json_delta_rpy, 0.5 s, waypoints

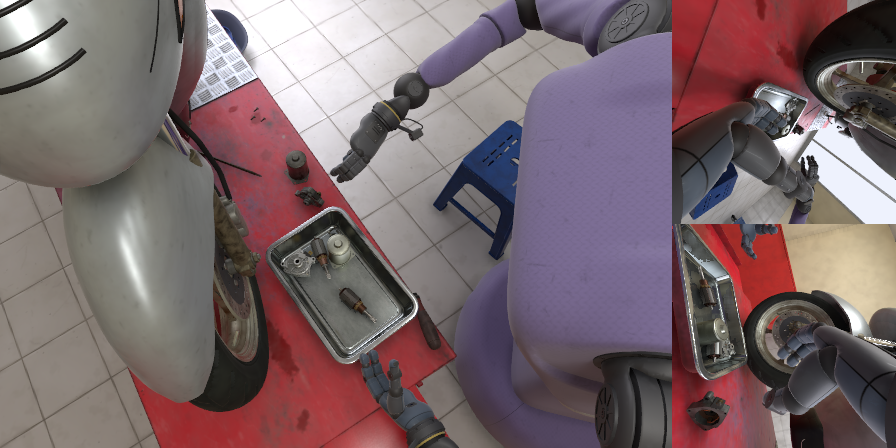R 627 -170 529, 65 28 -70, 6 90 42, 47, tips 16 9 105, 26 72 107, 7 72 107. L 473 205 537, 46 -80 40, -45 18 87, 81, tips 17 8 105, 26 -89 106, 7 -89 106. Camera 477 342 1386, 14 -40 -91, -97 -23 -5

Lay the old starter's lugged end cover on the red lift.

{"done": true}
